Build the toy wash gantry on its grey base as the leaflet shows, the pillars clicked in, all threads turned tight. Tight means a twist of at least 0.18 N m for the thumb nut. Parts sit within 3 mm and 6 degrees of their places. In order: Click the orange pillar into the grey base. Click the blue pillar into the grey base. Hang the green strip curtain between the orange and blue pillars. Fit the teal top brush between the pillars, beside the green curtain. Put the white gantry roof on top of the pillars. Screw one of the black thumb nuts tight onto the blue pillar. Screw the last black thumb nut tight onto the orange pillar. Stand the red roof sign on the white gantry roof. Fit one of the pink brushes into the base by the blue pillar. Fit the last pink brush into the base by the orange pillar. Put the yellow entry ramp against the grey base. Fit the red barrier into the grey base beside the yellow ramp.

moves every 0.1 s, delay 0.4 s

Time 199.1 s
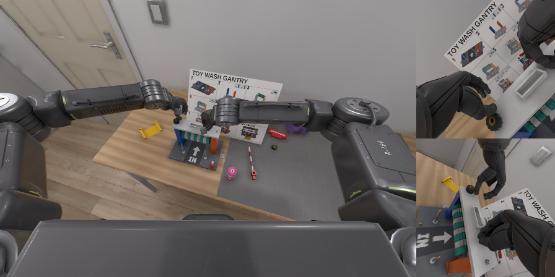C556 R499614338500600500451500587000t513537604i520542604m505541604r492536547l482535543e585564306 L469612355500600500462500408023t517477604i520442605m506441605r491464547l481465543e397554295 E500556

Lt493507500
L498501500500499500500t493505500
Lt493502500
Lt493500500
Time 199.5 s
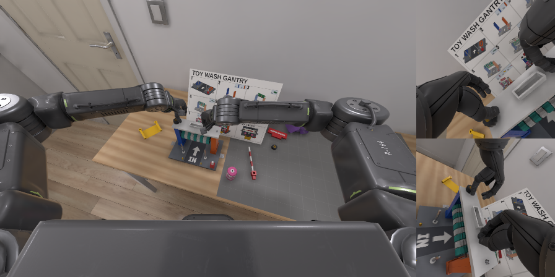C556 R499613339500600500451500587000t513537604i520542604m505541604r492536547l482535543e585564306 L469612353500600500471500404031t517485605i520442605m506441605r491464547l481465543e397554295 E500556

Lt493498499
Lt493497499
L497501499t492497499
L496500497499501500500t492496499
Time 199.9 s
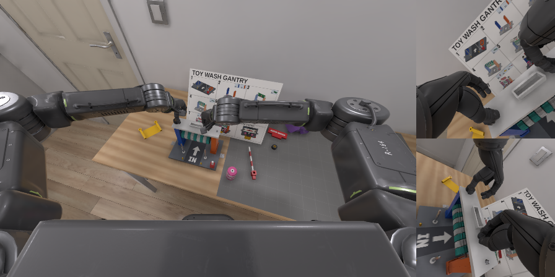C556 R499613339500600500451500587000t513537604i520542605m505541604r492536547l482535543e585564306 L469612353500600500473500404035t515488605i520442605m506441605r491464547l481465543e397553295 E500556

L494500496t492495499
L493500496t492496499
L492501496t492497499
L492501497t491497499
L492501498
L492500500t491496499
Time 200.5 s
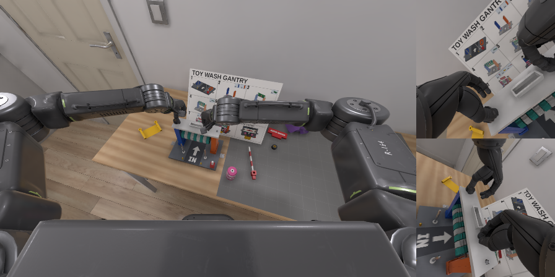C556 R498613339500600500451500587000t513537604i520542605m505541604r492536547l482535543e585564306 L469612352500600500473500404031t514484604i520442605m506441605r491464547l481465543e396553295 E500556

L492500501
L493500502t495494499
L493501503
L494501503t500493499
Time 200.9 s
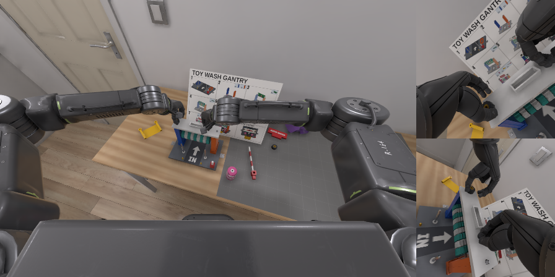C556 R499613339500600500451500587000t513537604i520542605m505541604r492536547l482535543e585564306 L467612350500600500473500404031t512485605i520442605m506441605r491464547l481465543e394553293 E500556

L494501504t501493499
L495501505t503494499
L496501505t504495499
L497500506t504496499
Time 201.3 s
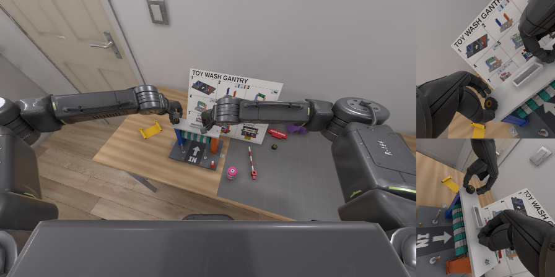C556 R499613339500600500451500587000t512537604i520542605m505541604r492536547l482535543e585564306 L465612350500600500473500404030t507484604i520442605m506441605r491464547l481465543e393553292 E500556

L497500507t504496499
L498500507t504496500
L500501507
L501501507t503496500
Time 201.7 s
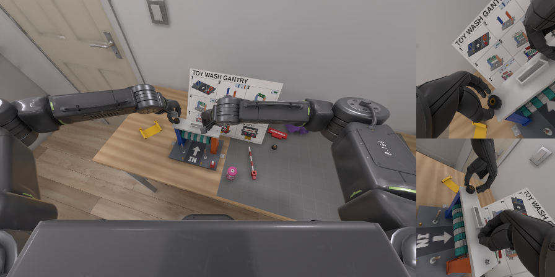C556 R499613339500600500451500587000t512537604i520542604m505541604r492536547l482535543e585564306 L463612351500600500472500404028t508481604i520442605m506441605r491464547l481465543e393553291 E500556

L502501507t503495499
L503500507t504495499
L504500507
L505500506
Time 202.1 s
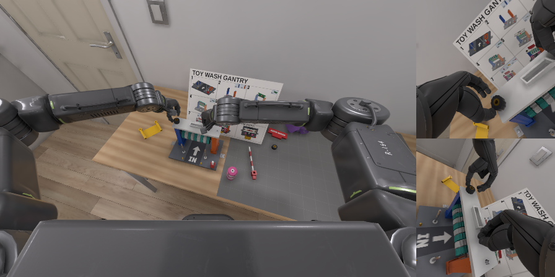C556 R499613339500600500451500587000t512537604i520542604m505541604r492536547l482535543e585564306 L462612353500600500472499404029t511483604i520442605m506441605r491464547l481465543e393553292 E500556

L506501505t505495500
L507501504
L508501503t506497500
L508501502
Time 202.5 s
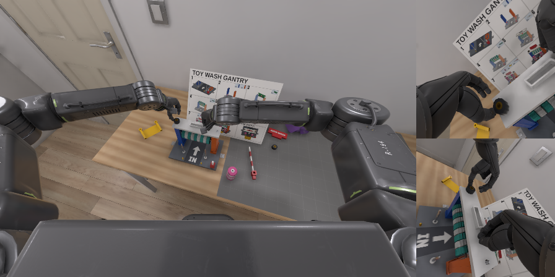C556 R499613339500600500451500587000t512537604i520542604m505541604r492536547l482535543e585564306 L463612355500600499472499404028t511482604i520442605m506441605r491464547l481465543e394553293 E500556

L508501500t506501501
L508501499t506503501
L508501498t506505501
L507501497t506507501
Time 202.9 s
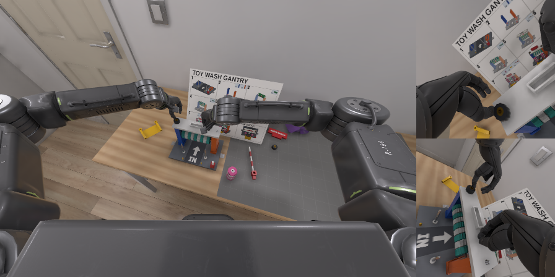C556 R499613339500600500451500587000t512536604i520542604m505541604r492536547l482535543e585563306 L464612357500600500472500404024t511478604i520442605m506441605r491464547l481465543e396553294 E500556

L506501496t505509501
L505501495t503511502
L504502494t501512502
L503502494t499512501
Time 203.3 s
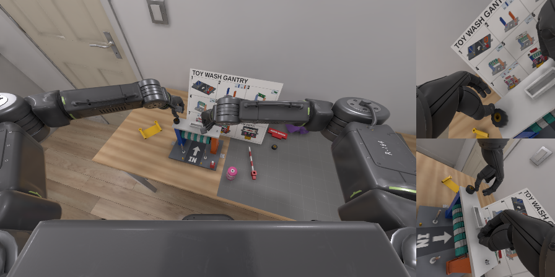C556 R499613338500600500451500587000t512537604i520542604m505541604r492536547l482535543e585563306 L466612357500600500472500404021t514475603i520442605m506441605r491464547l481465543e397554295 E500556

L502502494t497512501
L501502494t495512501
L499501493t493511501
L498501493t492510501
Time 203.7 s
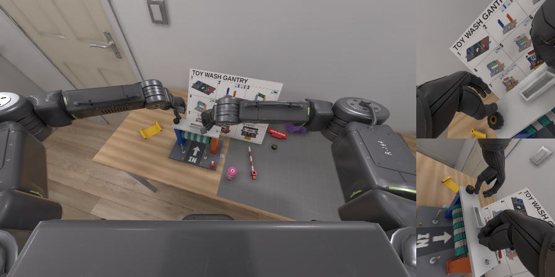C556 R499613338500600500451500587000t513537604i520542604m505541604r492536547l482535543e585563306 L468611356500600500472500404023t518477604i520442605m506441605r491464547l481465543e397554295 E500556

L497501494t492508500
L496501495t492505500
L495501495t493501499
L494501496t493499499
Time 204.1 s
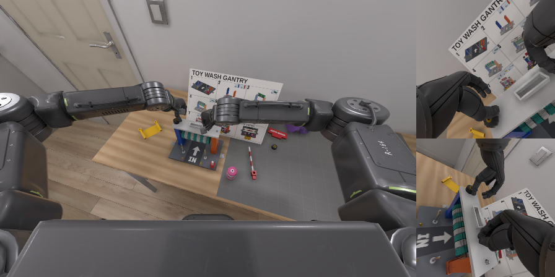C556 R499613338500600500451500587000t513537604i520542604m505541604r492536547l482535543e585564306 L469612354500600500472500404030t518483604i520442605m506441605r491464547l481465543e397554295 E500556

L494501496t494497499
L494501498t496495499
L494501498t498494499e495496496
L494501499t499493500
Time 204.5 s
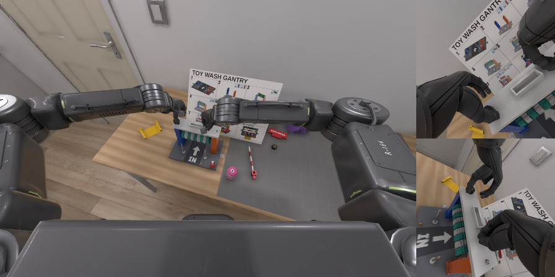C556 R499613339500600500451500587000t513537604i520542604m505541604r492536547l482535543e585564306 L468612352500600500472500404036t514490605i520442605m506441605r491464547l481465543e396554294 E500556

L494500500t500493500
L494500502t501494500
L494500503t501494499
L494501504t501494499
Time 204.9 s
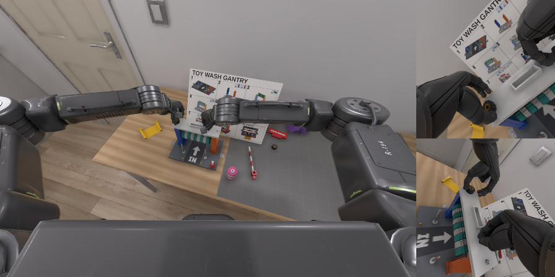C556 R499613339500600500451500587000t513537604i520542604m505541604r492536547l482535543e585564306 L467612350500600500472500404034t510488604i520442605m506441605r491464547l481465543e394554293 E500556

L494501504t501494499
L495501505t500493499
L496500506t500493499
L497500507t500493499
